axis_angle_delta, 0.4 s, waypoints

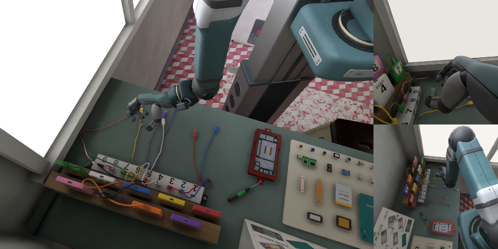R 87 -546 956, 50 -55 -67, -69 -72 6, 10, tips 18 29 107, 18 65 108, 6 43 74. Base. Camera 414 -503 1599, -43 15 -89, 18 98 7

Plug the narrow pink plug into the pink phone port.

position: -12.6 1.8 -10.2; rotation: 0.63 0.74 -0.25 16.3; gripper: 1.0; thumb: -0.1 0.0 0.0; index: 0.0 0.0 0.0; middle: 0.0 0.0 -0.1
base: 0.0 0.0 0.0
